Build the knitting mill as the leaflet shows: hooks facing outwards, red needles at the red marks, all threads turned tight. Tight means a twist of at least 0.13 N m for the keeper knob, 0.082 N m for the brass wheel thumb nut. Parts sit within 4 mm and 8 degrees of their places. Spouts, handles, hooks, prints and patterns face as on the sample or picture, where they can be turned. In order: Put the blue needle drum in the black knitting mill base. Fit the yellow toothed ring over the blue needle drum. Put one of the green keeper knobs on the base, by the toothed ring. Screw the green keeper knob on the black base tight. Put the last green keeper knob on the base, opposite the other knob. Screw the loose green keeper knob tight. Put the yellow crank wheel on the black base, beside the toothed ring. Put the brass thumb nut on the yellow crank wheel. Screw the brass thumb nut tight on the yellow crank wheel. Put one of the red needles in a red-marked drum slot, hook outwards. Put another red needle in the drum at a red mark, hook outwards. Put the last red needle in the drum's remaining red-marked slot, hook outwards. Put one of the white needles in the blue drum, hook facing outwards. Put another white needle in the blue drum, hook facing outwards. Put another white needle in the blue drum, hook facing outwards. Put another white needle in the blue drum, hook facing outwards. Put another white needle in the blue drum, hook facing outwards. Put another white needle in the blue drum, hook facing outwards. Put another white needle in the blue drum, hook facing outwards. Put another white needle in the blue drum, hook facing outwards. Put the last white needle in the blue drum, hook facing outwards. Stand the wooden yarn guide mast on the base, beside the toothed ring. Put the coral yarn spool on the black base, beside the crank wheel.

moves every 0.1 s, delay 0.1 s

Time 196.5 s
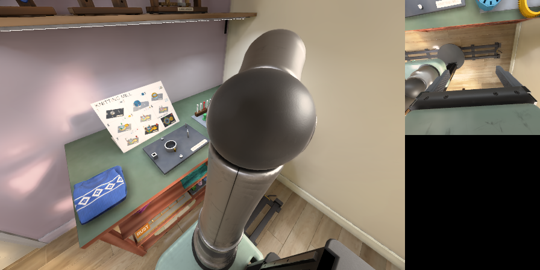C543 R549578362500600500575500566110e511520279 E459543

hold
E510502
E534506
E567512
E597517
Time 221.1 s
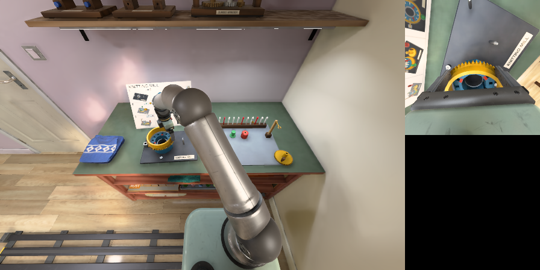C550 R447656385500600500553500415106e491553319 E500550

R500506501
R500504500
R500502500
hold
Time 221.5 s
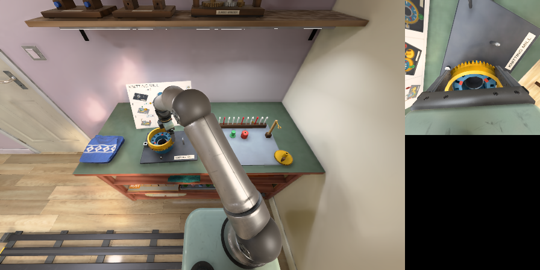C550 R447658385500600500553500415106e491555320 E500550

hold
R500507500
R500516500
R500522500
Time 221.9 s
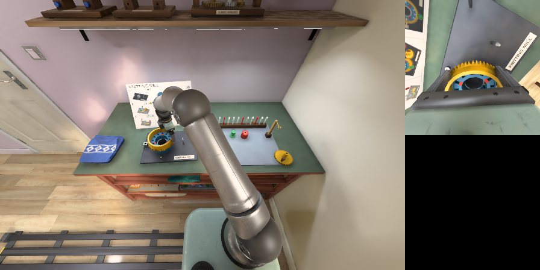C550 R447660385500600500553500415106e490555320 E500550

R499524500
R500522499
R500517500
R500509500
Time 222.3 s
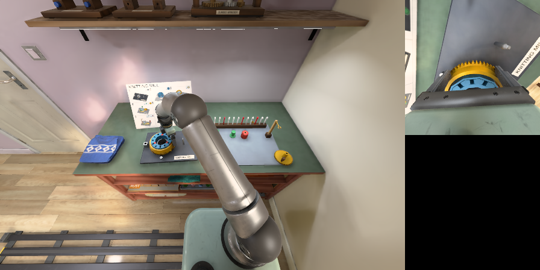C550 R447670385500600500553500415106e488560323 E500550

hold
hold
hold
R500500499500500500510
hold
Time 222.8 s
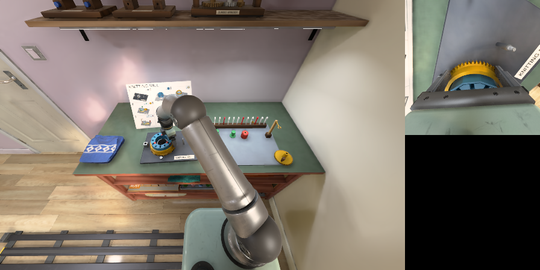C550 R447672385500600500553500415106e488561323 E500550

R500500500
hold
hold
hold
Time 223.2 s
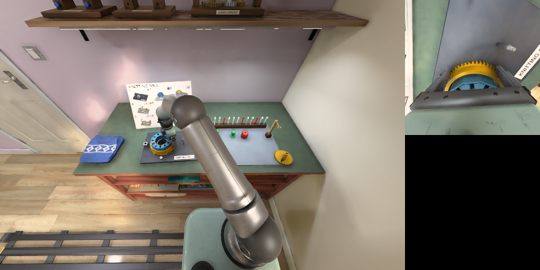C550 R447672385500600500553500415110e488561323 E500550

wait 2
R502492501
R503482502e509490498
R504467502500499500500
R508458502500496500490
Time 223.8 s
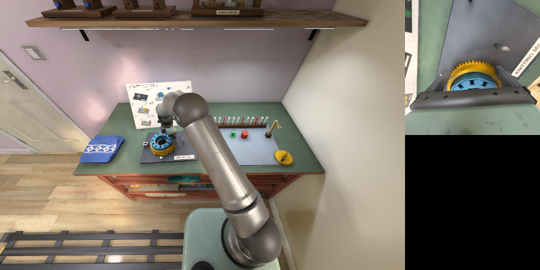C550 R448667386500600500553500415110e490559323 E500550

R522463504500487500500
R538477508500478500486
R547488511499473500500
R549494510499471500490
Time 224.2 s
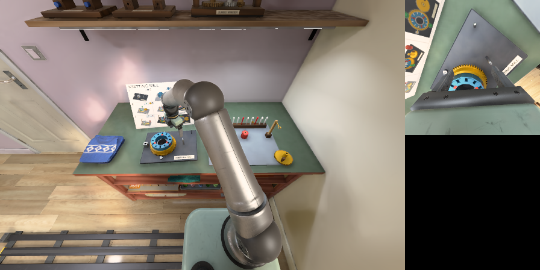C550 R460653388500600501572501430090e499550320 E500550

R549498510500471500500
R549498511500471500490
R549498511500471500500
R550498511500471500490
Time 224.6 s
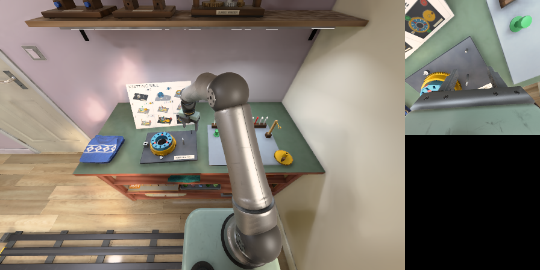C550 R482652393500600500595500468070e513546323 E500550

R549498510500471499500
R549498510500471499490
R549498510500471500500
R549499510500471500492
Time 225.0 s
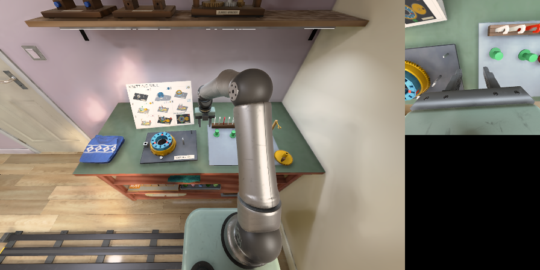C550 R504651398500600500599500512050e527544325 E500550

R544508510500474500500
R535518508500479500500
R521522505500487500500
R508520502500495499500
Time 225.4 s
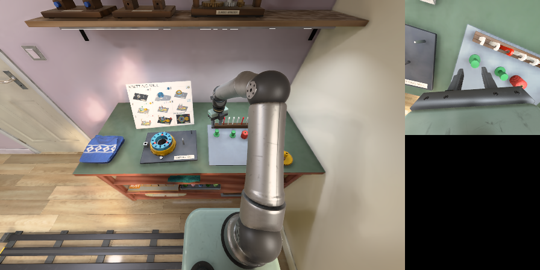C550 R521656401500600500589500546042e539547327 E500550

R501512500
R500504500500500500500
hold
hold
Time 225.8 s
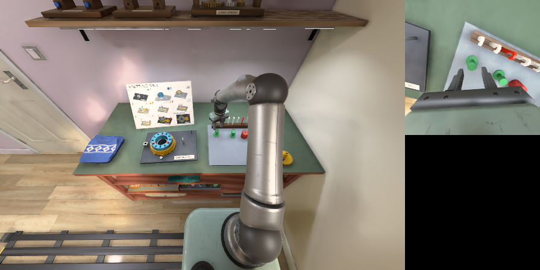C550 R522660402500600500588500548042e540549330 E500550

hold
hold
R499510500
R499520499
R499524499
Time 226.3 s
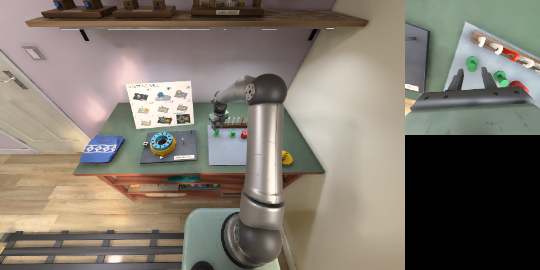C550 R522663402500600500588500548042e540550331 E500550

R500520500
R500512500
hold
hold
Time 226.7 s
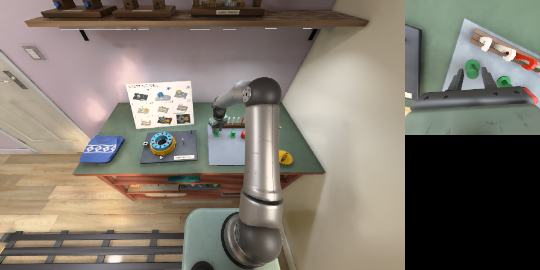C550 R522670402500600500588500548042e540554334 E500550

R500500500500500500481
R500500500
hold
hold
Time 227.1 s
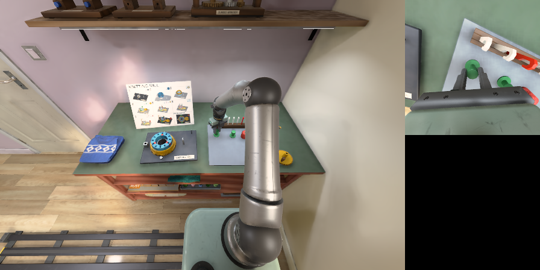C550 R522670402500600500588500548026e539554334 E500550

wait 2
R500489500500499500500
R497477500500497500500
R489467500500489500500
R480464500500480500500
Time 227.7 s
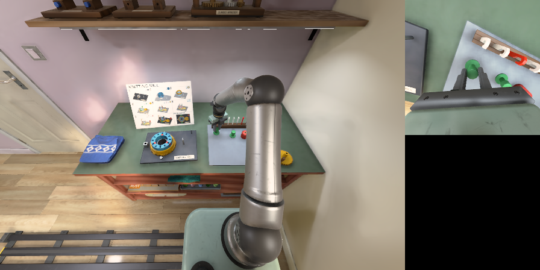C550 R520663402500600500586500552026e540552332 E500550

R473472500500474500500
R469485500500470500500
R468495500499469500500
R469497500500469500500
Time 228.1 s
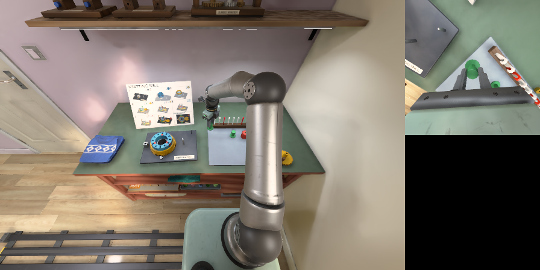C550 R508653401500600500557500582026e538548329 E500550

R469498500500469500500e497507507
R469499500500469500500
R469500500500470500500
R468499500500470500500
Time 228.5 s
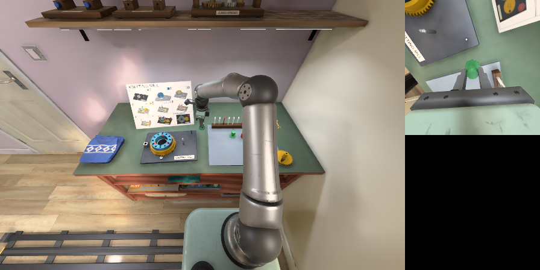C550 R495653401500600500514500599026e536552332 E500550

R469499500500469500500
R469499500500469501500
R468499499500469501500
R469499500501469500500
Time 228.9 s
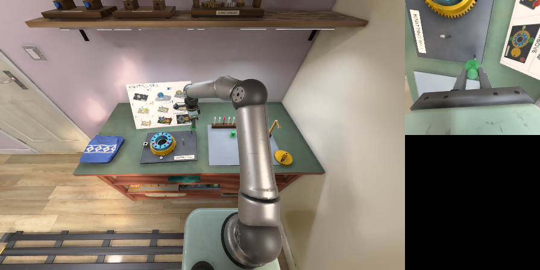C550 R481652401500600500467500594026e531556335 E500550

R469499500501470500500
R469499500500470500500
R469499500500469500500
R469499500500469500500
